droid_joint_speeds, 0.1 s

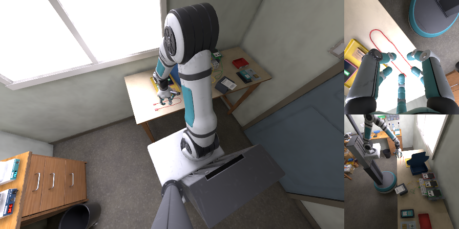R joints 1 22 127 -11 32 -71, 467 -28 967, -2 -11 -99, 17 98 -11, 50, tips 0 -33 147, 31 -10 147, 20 26 146, -19 26 146, -31 -10 147. Torso joints 766. Base. Camera 0 161 1692, 41 -21 -89, -44 -90 0

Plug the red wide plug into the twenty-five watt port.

[0.01, -0.01, 0.01, 0.01, -0.01, -0.02, 0.69, 0.000, 0.000, 0.000, 0.000, 0.000, 0.000, 0.000, 0.000, 0.000, 0.000, 0.000, 0.000, 0.000, 0.000, 0.000, 0.000, 0.055, 0.141, 0.01]
